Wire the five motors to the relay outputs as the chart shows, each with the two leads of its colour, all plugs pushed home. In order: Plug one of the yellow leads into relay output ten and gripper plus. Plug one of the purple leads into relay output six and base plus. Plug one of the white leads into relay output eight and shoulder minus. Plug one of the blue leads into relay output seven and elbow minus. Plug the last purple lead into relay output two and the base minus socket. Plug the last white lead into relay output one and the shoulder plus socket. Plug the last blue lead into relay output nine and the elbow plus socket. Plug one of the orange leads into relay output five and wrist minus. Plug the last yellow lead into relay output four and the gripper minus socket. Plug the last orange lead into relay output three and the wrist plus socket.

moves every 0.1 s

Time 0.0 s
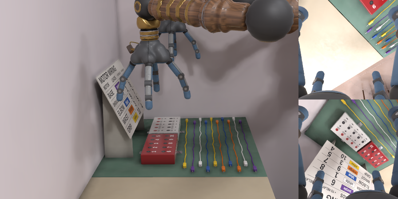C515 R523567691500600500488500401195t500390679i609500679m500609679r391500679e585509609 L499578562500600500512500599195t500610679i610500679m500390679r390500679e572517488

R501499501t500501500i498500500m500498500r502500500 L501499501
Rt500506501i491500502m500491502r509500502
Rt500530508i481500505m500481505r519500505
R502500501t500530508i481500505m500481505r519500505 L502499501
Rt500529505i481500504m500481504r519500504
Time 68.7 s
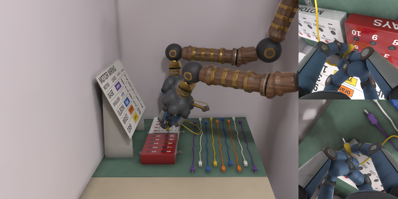C515 R525635703500600500487500401000t500517650i515507678m500476611r487498679e627565680 L511628636465583544551556434000t500482649i514499679m500525610r487500678e624569550

R501509500
R500506500
R501509501i499499500
R500511502t500503497
R500514502
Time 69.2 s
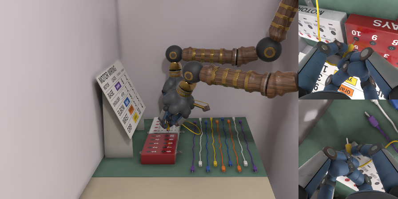C515 R525637704501600500488500401000t500517651i512509675m500475611r486498679e627564681 L512628636465583544551556435000t500482648i514499679m500524611r487500678e624569550

R499515501t500503498
R499511501t500503498
R499504501t500504497i501498502
R499495498t500504495
R500486495500501501500
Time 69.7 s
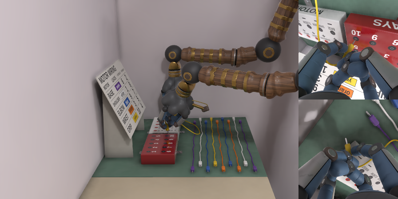C515 R525636703501600500487500401000t500517651i513509676m500476611r487497679e626564681 L511628636465583544551556434000t500482648i514499679m500524611r487500678e624569550

R502480491497506503500i498499500
R504479488494513505500t500504495i497500498
R505481486493515506500i497500499r503500499
R503483487493516506500
R499487489492516506500t500503497i498499500
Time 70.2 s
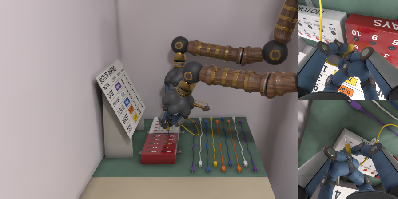C515 R526626697489599489464486408000t500518649i513509677m500476611r487497679e633567677 L512628636465583544551556434000t500483649i514499679m500525611r487500678e624570550

R495489492492515506500
R492493495492515506500
R490495498492516506500
R487496499492515506500
R485498500492515507500
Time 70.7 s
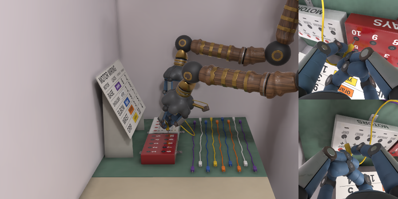C515 R519623695474594480441468426000t500517650i513509677m500475611r487497679e636568676 L511628636465583544551556434000t500482648i514499679m500524611r487500678e624569550

R483500500492516507500
R483500500492516507500
R484500500492515507500
R485500500492515506500
R486501500492516506500
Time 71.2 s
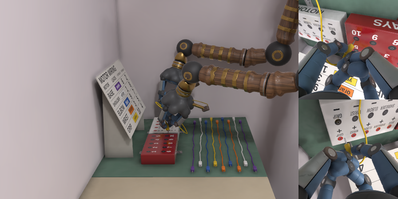C515 R509623696459588476428452450000t500517650i513509677m500476611r487497679e636568676 L511628636465583544551556434000t500482649i514499679m500525610r487500678e624569550

R489503499493515506500
R492508499496509505500
R493512500499504503500
R496509500
hold
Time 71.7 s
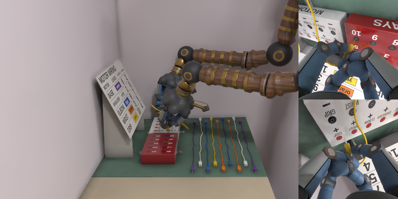C515 R504628696450583476425445465000t500517650i513509677m500475611r487497679e637568675 L511628636465583544551556434000t500482648i514499679m500524611r487500678e624569550

hold
hold
R501495499
R501490499
R503475499
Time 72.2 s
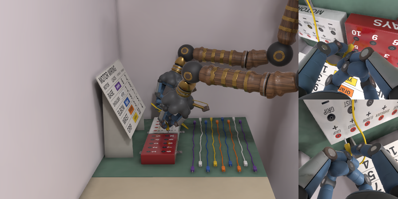C515 R504625696450583476425444465000t500517650i513509677m500476611r487497679e637569674 L511628636465583544551556434000t500482648i514499679m500524611r487500678e624569550

R505463500500499500500
R507470502503494498500
R508484502505489495500
R507492503506486494500
R508495503507485494500e487495514
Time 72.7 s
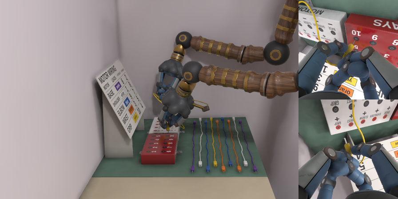C515 R508614697457587476428451451000t500517650i513509677m500476611r487497679e634567677 L511628636465583544551556434000t500482649i514499679m500525610r487500678e624569550

R509496503508485494500
R510497503508485494500
R510498502507485494500
R511498503507485494500
R511498503508485494500
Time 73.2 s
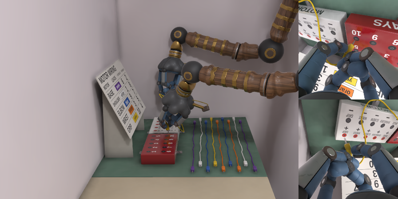C515 R513613700473594479442467426000t500517650i513509677m500475611r487497679e630566681 L511628636465583544551556434000t500482648i514499679m500524611r487500678e624570550

R510498502508485494500
R510498502507486494500
R511499502508486494500
R511499502508485494500
R510499501508485494500
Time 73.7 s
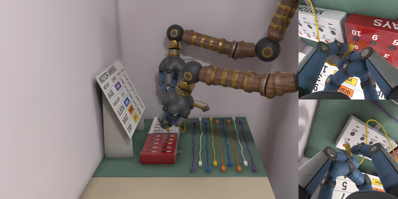C515 R520613702489599489466486407000t500517650i513509677m500476611r487497679e627564683 L511628636465583544551556434000t500482649i514499679m500524610r487500678e624570550

R509501501508486494500
R508504501507486494500
R509509501506487494500
R510516500505490496500
R507528499503495498500
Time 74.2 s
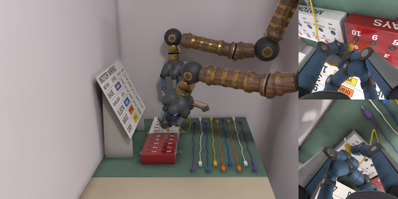C515 R524618704500600499487499401000t500517650i513509677m500475611r487497679e626564684 L511628636465583544551556434000t500483649i514499679m500524611r487500678e624570550

R503538496
R501534496
R501524497
R501512498
hold
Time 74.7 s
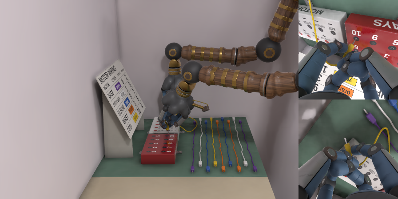C515 R525634702501600500488500401000t500517650i513509677m500476611r487497679e627565682 L511628636465583544551556434000t500482648i514499679m500524611r487500678e624570550

hold
hold
hold
hold
hold
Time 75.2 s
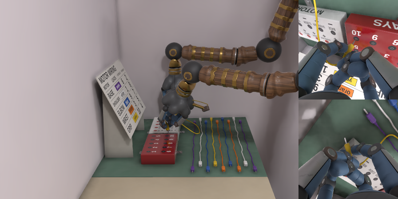C515 R525633703500600500488500401000t500517650i513509677m500476611r487497679e628565682 L511628636465583544551556434000t500482649i514499679m500525610r487500678e624570550

hold
R501505500
R501510501
R501509501
R501506501
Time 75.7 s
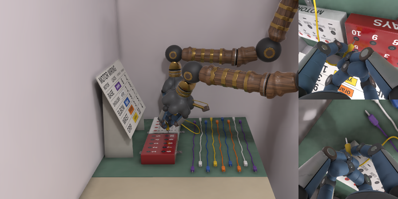C515 R525637703500600500488500401000t500517650i512510676m500475611r487497679e627565682 L511628636465583544551556434000t500482648i514499679m500524611r487500678e624570550

R501508501t500503498i500499500
R500510502t500503499
R500513502t500503499i500498501
R500513501t500504497
R499509501t500504495
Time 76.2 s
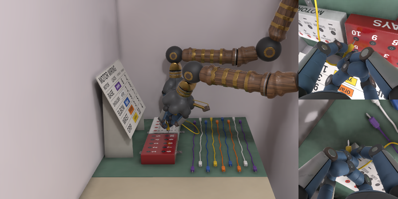C515 R526638704500600499488499401000t500517652i507512671m500476611r486496680e627564683 L512628636465583544551556435000t500482648i514499679m500524611r487500678e624569550

R499502501t500503496i502498503
R500493498t500503496
R501484495501501501500t500504495i501498502
R502478490498507503500i498499499
R504479487494513505500i497499498r503501499
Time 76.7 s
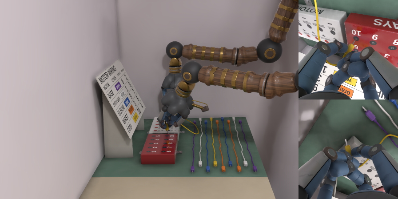C515 R525631702497600497481496402000t500518650i510512675m500476611r486496680e628565682 L511628636465583544551556434000t500482649i514499679m500525611r487500678e624570550

R505482486492515506500
R502484487492516506500i498499500
R499487489492516505500t500503497
R495489492492515506500t500503498
R492492494492515506500
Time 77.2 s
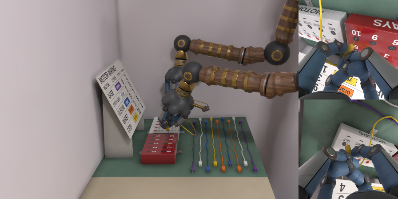C515 R524624696483597485454478414000t500517651i510512675m500475611r486496680e635568677 L511628636465583544551556434000t500482648i514499679m500524611r487500678e624570550

R490495496492515506500
R487497498492515506500
R485499500492516506500
R483499501492516507500
R483500501492515507500
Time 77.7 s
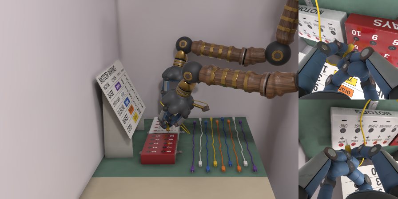C515 R516623695469592478436462434000t500517651i510512675m500476611r486496680e636568677 L511628636465583544551556434000t500482649i514499679m500525610r487500678e624570550

R484500500492515507500
R484500500492516507500
R487501500493516506500
R489503500493515506500
R491508499496509505500
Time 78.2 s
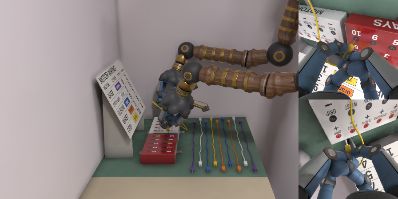C515 R506625696451584476425446463000t500517651i510512675m500476611r486496680e638569675 L511628636465583544551556434000t500482648i514499679m500524611r487500678e624570550

R493513499499504502500
R496509499
R500502500500500501500
hold
hold
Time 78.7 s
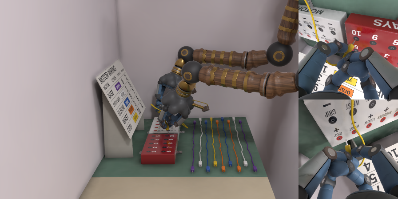C515 R504628696450583476425444465000t500517652i510512675m500476611r486496680e637569675 L511628636465583544551556434000t500482648i514499679m500524611r487500678e624570550

hold
L501503497504500503500
L501507496508500505500
L500506497506500504500
L498502499
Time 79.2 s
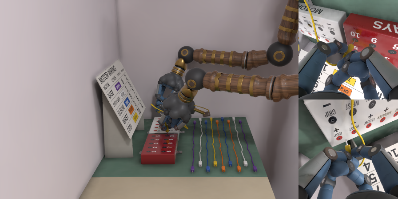C515 R504628696450583476425444465000t500517651i510512675m500476611r486496680e638569675 L511630636461578549548563439000t500482649i514499679m500525610r487500678e628571548

L498502500
L498502501
L499501501
L500501500
L503501496
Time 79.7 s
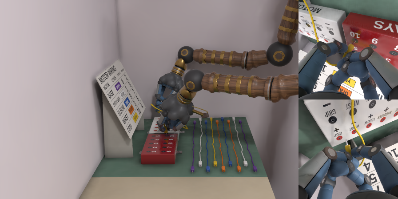C515 R504628696450583476425444465000t500517651i510512675m500476611r486496680e638569675 L510631636461578550548563439000t500482648i514499679m500524611r487500678e627570549

L506501494499500499500
L505500496494500495500
L501499500488500491500
L498499502485500489500
R500500499 L498499502485500489500
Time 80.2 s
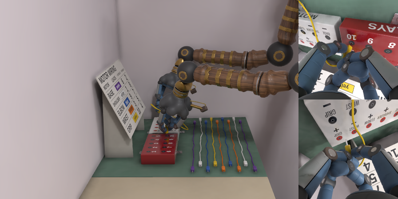C515 R504628696450583476425444465000t500517651i510512675m500476611r486496680e637569675 L511632635472589535555545430000t500482648i514498679m500525610r487499678e619568551

L499498502485500489500
L499499501486500489500
L500501500491500493500
L501502498
L502504498
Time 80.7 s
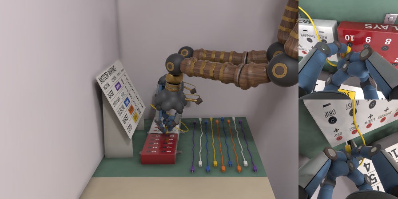C515 R504628696450583476425444465000t500517651i510512675m500476611r486496680e638569675 L511632636484597520560526424000t500482647i514498679m500524611r487499678e605563557

L502506498
L502506498
L502505497
L502505497
L502504497
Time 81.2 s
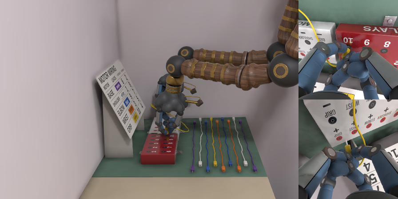C515 R504628696450583476425444465000t500517652i510512675m500475611r486496680e638569675 L511634635484597520560526424000t500481646i514498679m500524610r487499678e605563557

hold
hold
hold
Lt500505509i504500500m500501502r496500500
hold
Lt500505509i504500500r496500500
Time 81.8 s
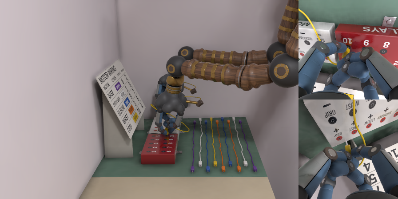C515 R504628696450583476425444465000t500517651i510512675m500476611r486496680e638569675 L511634635484597520560526424000t500482649i517498678m500525610r485499678e606563557

Lt500505509i505500500m500501503r495500500
L502503499t500505509i503501501r495500501
Lt500504507i501502500r497501501
Lt500506505
Lt500506504i499501500
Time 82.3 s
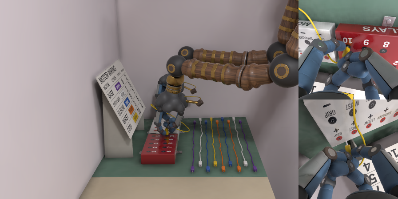C515 R504628696450583476425444465000t500517651i510512675m500476611r486496680e637569675 L511634635484597520560526424000t500483651i520499679m500524611r480500678e606563557

Lt500506504
Lt500504504
Lt500503504
Lt500502505m500501502r501500500
Lt500503508
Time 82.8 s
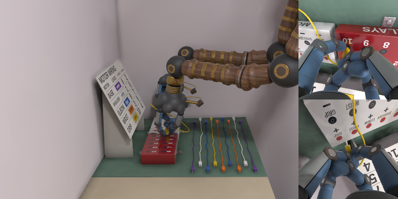C515 R504628696450583476425444465000t500517651i510512675m500476611r486496680e638569675 L511634635484597520560526424000t500484648i520499679m500525611r480500679e606563557

L501504499
L501507499t500504508
L501508500t500506510
L501509500t500510514
L502510499t500515518
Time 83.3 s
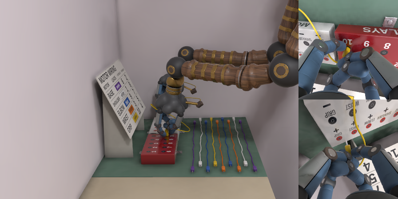C515 R504628696450583476425444465000t500517651i510512675m500476611r486496680e637569675 L511635635484597520560526424000t500483651i520499679m500525611r480500679e605563557

L503508498t500519521
L503509497t500522523
L503510496t500525523
L503511497t500527524
L503512498t500530524
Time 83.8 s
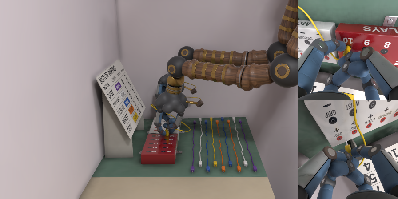C515 R504628696450583476425444465000t500517651i510512675m500475611r486496680e637569676 L511634635483596521559527424000t500485655i520499679m500525611r480500679e606563557

L503512498t500530524
L502511498t500530524
L503501498
L504489497t500529523
L506480497t500525518
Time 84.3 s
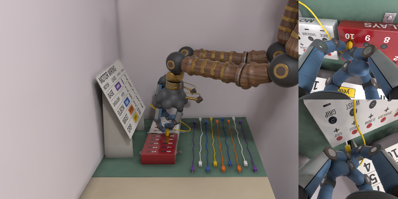C515 R504628696450583476425444465000t500517651i510512675m500476611r486496680e637569676 L511629635483596521560526424000t500499670i520499679m500526613r480500679e605563557

L510476496t500510507
L514478496t500494496
L513482497t500483489
L508491499t500486491
hold
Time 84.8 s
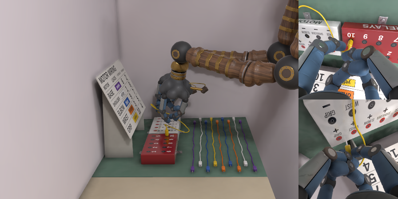C515 R504628695450583476425444465000t500517651i510512675m500476611r486496680e638569675 L516621634484597520560526424000t500494666i520499679m500526613r480500679e609565555

Lt500496497
L500499499t500496495
hold
Lt500496496
L500501499t500497496
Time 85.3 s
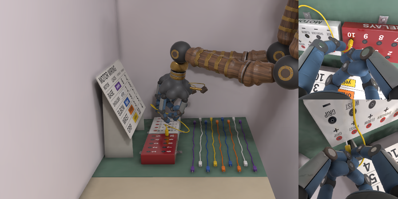C515 R504628696450583476425444465000t500517651i510512675m500476611r486496680e638569675 L516621634484597520560526424000t500490662i520499679m500525613r480500679e609564556

L494508501
L489516503
L489522503
L493523502
L497518500t500499500
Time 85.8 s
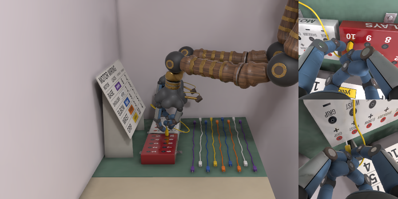C515 R504628696450583476425444465000t500517651i510512675m500476611r486496680e638569675 L511631636485597520560525424000t500488659i520499679m500525613r480500679e604562557

L500513498
L502510497t500500502
L503510496t500502503
L503510497t500503505
L502509497t500505507
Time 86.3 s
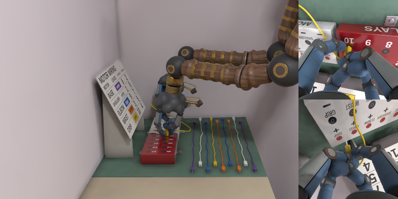C515 R504628696450583476425444465000t500517651i510512675m500475611r486496680e638569675 L511634636484596521559526424000t500483653i520499679m500524612r480500679e605563557

L502508498t500509509
L501508499t500511508
L502508498t500512506
Lt500512506
L502507498t500511506
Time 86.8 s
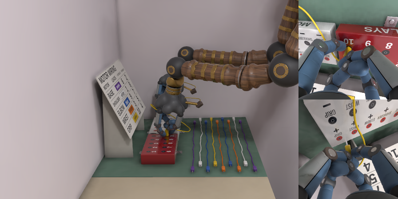C515 R504628696450583476425444465000t500517651i510512675m500476611r486496680e637569675 L511635636483596521559527424000t500486648i520499679m500526613r480500679e605563557

L501504499t500511508
L502492498t500509511
L503480498t500507513
L505473497t500499507
L507469498t500494501
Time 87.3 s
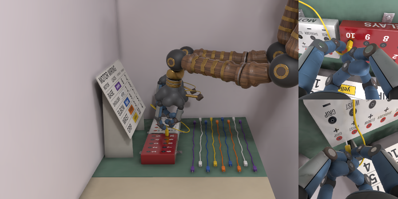C515 R504628696450583476425444465000t500517651i510512675m500476611r486496680e638569675 L511628635484597520560526424000t500494659i520499679m500526613r480500679e606563557

L511475498t500494499
L512484498t500497501
L508492498
Lt500499502
Lt500500502
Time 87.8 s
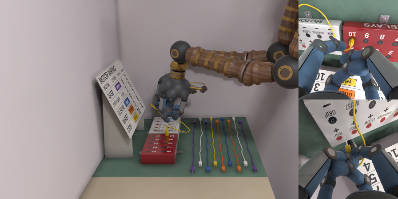C515 R504628696450583476425444465000t500517652i510512675m500475611r486496680e638569675 L515620635484597520560526424000t500489660i520499679m500526613r480500679e608564556

Lt500500502
R501498499 Lt500499500
R503495500 Lt500497496
R505492501
R508488502 Lt500497496
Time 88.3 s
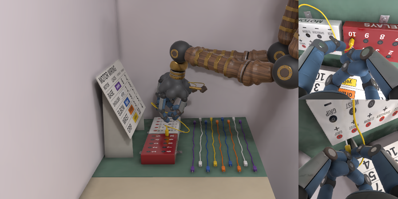C515 R505626696450583476425444465000t500517651i510512675m500476611r486496680e638569675 L515620635484597520560526424000t500490661i520499679m500525613r480500679e608564556

R511484502
R515475503 Lt500498498
R518470503501498499500
R518477501504493496500 Lt500499499
R518489500507487493500 Lt500499500
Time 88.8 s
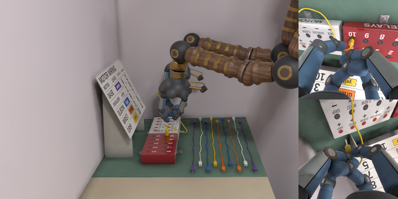C515 R513614698452585477425447460000t500517651i510512675m500476611r486496680e642570674 L515620635484597520560526424000t500488659i520499679m500525613r480500679e608564556

R520496499508485492500
R521497498508485492500
R523498497508485491500 Lt500500501
R523498497509484491500
R524498497509484492500 Lt500500502
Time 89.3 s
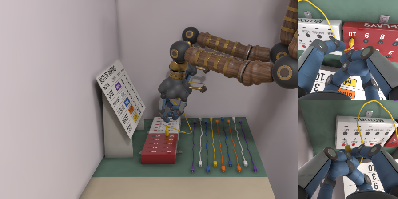C515 R525613698471594480435466432000t500517651i510512675m500476611r486496680e641569674 L515620635484597520560526424000t500489661i520499679m500525613r480500679e608564556

R524499497508485492500
R523499497508485491500 Lt500499500
R523500498509485491500 Lt500497496
R521502497509485492500
R518506497508485492500 Lt500497496
